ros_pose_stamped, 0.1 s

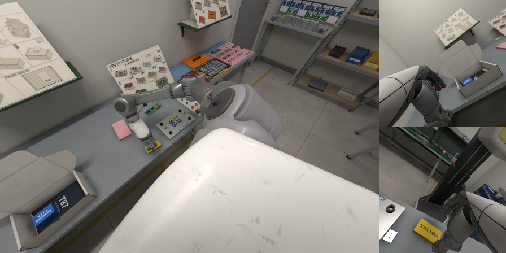R 464 -264 893, 0 0 -100, -93 38 0, 75, tips 11 5 134, 25 96 135, 7 96 136, -12 95 131. L 396 381 1025, 41 -8 -91, -89 16 -42, 56, tips 13 -15 134, 25 -86 136, 7 -87 136, -11 -88 131. Base. Head -60 55. Camera 91 -61 1544, 29 -50 -82, -86 -50 0
right_pose: {position: {x: 0.4637, y: -0.2642, z: 0.8932}, orientation: {x: 0.558, y: -0.830, z: 0.000, w: 0.002}}
right_gripper: {position: 0.0750}
right_thumb: {thumb_x: 0.0111, thumb_y: 0.0047, thumb_z: 0.1340}
right_index: {index_x: 0.0248, index_y: 0.0959, index_z: 0.1355}
right_middle: {middle_x: 0.0066, middle_y: 0.0959, middle_z: 0.1356}
right_ring: {ring_x: -0.0118, ring_y: 0.0954, ring_z: 0.1310}
left_pose: {position: {x: 0.3964, y: 0.3808, z: 1.0247}, orientation: {x: -0.628, y: 0.748, z: -0.166, w: 0.137}}
left_gripper: {position: 0.0557}
left_thumb: {thumb_x: 0.0127, thumb_y: -0.0146, thumb_z: 0.1340}
left_index: {index_x: 0.0249, index_y: -0.0864, index_z: 0.1356}
left_middle: {middle_x: 0.0066, middle_y: -0.0867, middle_z: 0.1356}
left_ring: {ring_x: -0.0112, ring_y: -0.0875, ring_z: 0.1309}
base: {forward: 0.0000, left: 0.0000, turn_left: 0.000}
head: {pan: -1.043, tilt: 0.956}

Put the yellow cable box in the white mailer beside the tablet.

right_pose: {position: {x: 0.4614, y: -0.2679, z: 0.8466}, orientation: {x: 0.557, y: -0.830, z: 0.000, w: 0.002}}
right_gripper: {position: 0.0670}
right_thumb: {thumb_x: 0.0121, thumb_y: 0.0087, thumb_z: 0.1340}
right_index: {index_x: 0.0248, index_y: 0.0909, index_z: 0.1355}
right_middle: {middle_x: 0.0066, middle_y: 0.0909, middle_z: 0.1356}
right_ring: {ring_x: -0.0118, ring_y: 0.0904, ring_z: 0.1310}
left_pose: {position: {x: 0.3964, y: 0.3806, z: 1.0247}, orientation: {x: -0.628, y: 0.748, z: -0.166, w: 0.137}}
left_gripper: {position: 0.0556}
left_thumb: {thumb_x: 0.0123, thumb_y: -0.0141, thumb_z: 0.1340}
left_index: {index_x: 0.0249, index_y: -0.0858, index_z: 0.1356}
left_middle: {middle_x: 0.0066, middle_y: -0.0861, middle_z: 0.1355}
left_ring: {ring_x: -0.0112, ring_y: -0.0876, ring_z: 0.1309}
base: {forward: 0.0000, left: 0.0000, turn_left: -0.001}
head: {pan: -1.042, tilt: 0.956}
